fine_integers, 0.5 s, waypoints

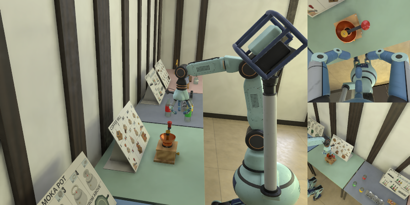R 399 -19 288, 0 0 -100, -63 -78 0, 44, tips 0 -30 133, 26 15 133, -26 15 132. Base. Camera 74 1262 855, 33 -87 -36, -93 -37 3
39890,-1906,28807,29622,-10461,-28,4382,0,-2991,13274,2598,1535,13283,-2573,1473,13241,0,0,0

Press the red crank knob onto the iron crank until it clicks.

done
